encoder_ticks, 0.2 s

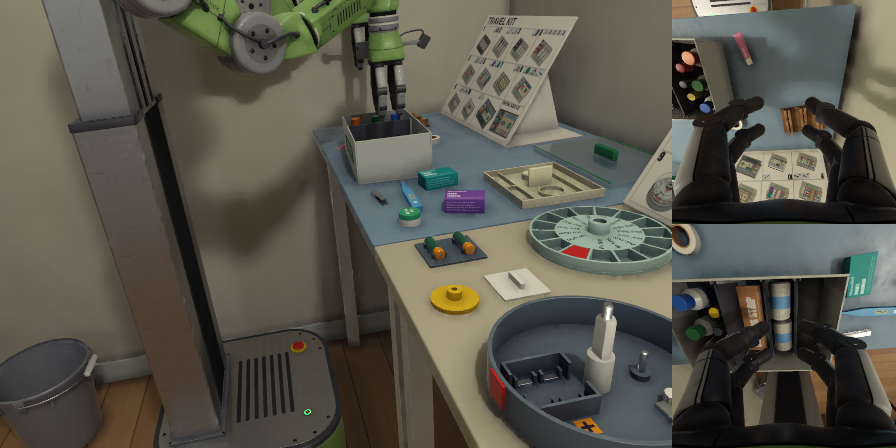R joints -27 -19 59 73 119 149 -119, 416 -24 936, 0 1 -100, -8 -100 -1, 30, tips 18 -23 147, 18 23 147, -18 23 147, -18 -22 147. L joints 15 -30 88 56 62 -150 -47, 440 291 995, 0 -1 -100, 8 100 -1, 45, tips 19 30 147, 18 -30 146, -18 -31 146, -18 31 147. Torso joints 777. Base. Camera 167 -1030 1147, 10 91 -41, 98 -16 -11
1739,1832,2724,2878,3405,3744,690,30,18,-23,147,18,23,147,-18,23,147,-18,-22,147,2215,1703,3050,2683,2757,339,1509,45,19,30,147,18,-30,146,-18,-31,146,-18,31,147,777,0,0,2048

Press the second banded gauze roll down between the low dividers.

1746,1882,2651,2875,3452,3685,731,19,18,-18,147,18,17,147,-18,18,147,-18,-16,147,2215,1704,3049,2682,2756,339,1509,45,19,31,147,18,-30,146,-18,-31,146,-18,31,147,777,0,0,2048
